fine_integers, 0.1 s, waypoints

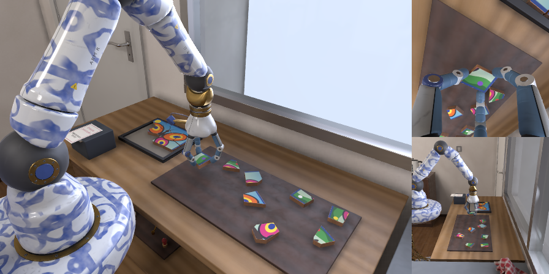R 488 3 66, 1 0 -100, 100 -6 1, 51, tips 0 -33 146, 29 16 147, -29 17 147. Base. Camera -54 -512 576, 64 58 -51, 67 -74 -2
48752,303,6562,22821,21549,77,5062,0,-3293,14595,2934,1629,14675,-2885,1692,14655,0,0,0

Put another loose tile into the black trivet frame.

48525,5583,6529,26985,16021,63,3650,0,-3050,14576,2420,1388,14529,-2380,1458,14539,-8,-4,0
